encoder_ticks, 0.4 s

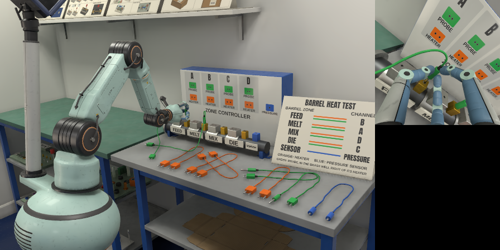R joints -15 37 110 7 -60 76, 663 158 952, 98 15 -13, 17 -97 15, 12, tips 0 -15 146, 11 7 144, -11 7 145. Torso joints 215. Base. Camera -646 -1075 1443, 70 65 -30, 67 -74 -7
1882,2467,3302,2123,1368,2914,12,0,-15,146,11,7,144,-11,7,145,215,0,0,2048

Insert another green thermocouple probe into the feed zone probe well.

1882,2475,3300,2122,1363,2914,0,1,1,137,6,-4,139,-9,-1,142,215,0,0,2048
